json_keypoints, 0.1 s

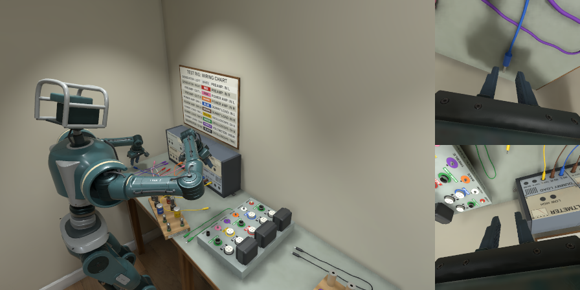R 529 -200 1114, 49 0 -87, 0 100 0, 28. L 412 519 856, -10 37 -92, -96 -28 0, 32. Base. Camera -146 -1116 1779, 56 70 -44, 77 -64 -2
{"right": {"points": [469.7, -200.7, 1218.2, 528.9, -224.2, 1113.8, 528.9, -176.6, 1113.9]}, "left": {"points": [424.3, 474.0, 966.4, 387.1, 511.9, 855.7, 436.6, 526.1, 855.9]}, "base": [0.0, 0.0, 0.000]}

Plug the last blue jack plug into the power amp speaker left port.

{"right": {"points": [469.8, -200.6, 1218.2, 529.1, -224.2, 1113.8, 529.0, -176.6, 1113.9]}, "left": {"points": [426.7, 473.7, 944.3, 389.9, 512.0, 833.7, 439.5, 525.8, 834.0]}, "base": [0.1, 0.0, 0.000]}
